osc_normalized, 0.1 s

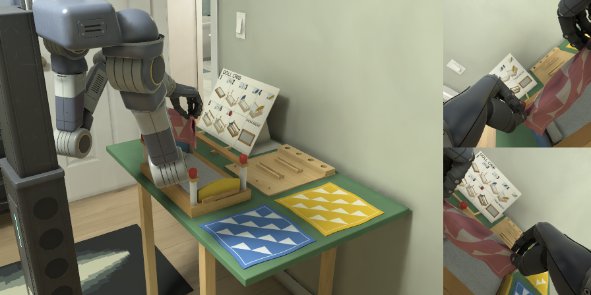R 398 94 292, 26 0 -97, 95 17 26, 0, tips 16 42 122, 20 58 125, 4 57 124, -13 53 122, -28 55 109. L 398 279 292, 29 -1 -96, -94 17 -29, 0, tips 17 -30 124, 20 -44 123, 5 -44 124, -12 -47 122, -28 -49 109. Base. Camera -348 -1099 783, 54 74 -40, 80 -59 0

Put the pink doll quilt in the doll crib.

[0.000, -0.003, 0.000, 0.000, 0.000, 0.000, 1.00, 0.000, 0.000, 0.000, 0.000, 0.000, 0.000, 0.000, 0.000, 0.000, 0.000, 0.000, 0.000, 0.000, 0.000, 0.000, 0.000, -0.003, 0.001, 0.000, 0.000, 0.000, 1.00, 0.000, 0.000, 0.000, 0.000, 0.000, 0.000, 0.000, 0.000, 0.000, 0.000, 0.000, 0.000, 0.000, 0.000, 0.000, -0.035, -0.032, -0.037]
